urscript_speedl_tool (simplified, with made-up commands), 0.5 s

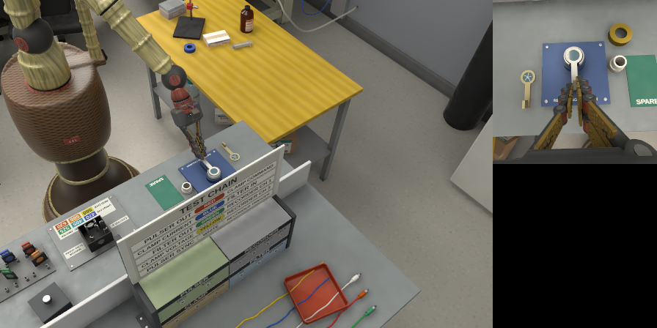R -112 1196 1011, 30 86 -40, -79 -1 -61, 5. Base. Camera 1261, 3 78 63, 100 -4 0

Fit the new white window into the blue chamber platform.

speedl(in_tool([-0.013, 0.000, 0.023, 0.00, 0.00, 0.00]), a=5)
rq_move(255)
set_base([0.000, 0.000, 0.000])
